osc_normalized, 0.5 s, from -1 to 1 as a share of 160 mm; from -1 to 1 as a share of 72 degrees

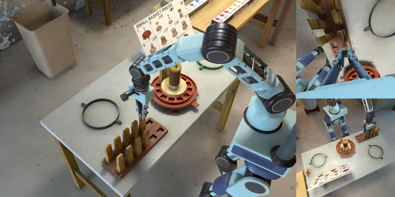R 501 152 157, 0 -1 -100, 98 -20 1, 11. Base. Camera 77 817 1176, 33 -56 -76, -87 -50 -1

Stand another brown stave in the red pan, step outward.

[-0.177, -0.306, 0.279, 0.007, 0.000, -0.153, 1.00, 0.000, 0.000, 0.000]
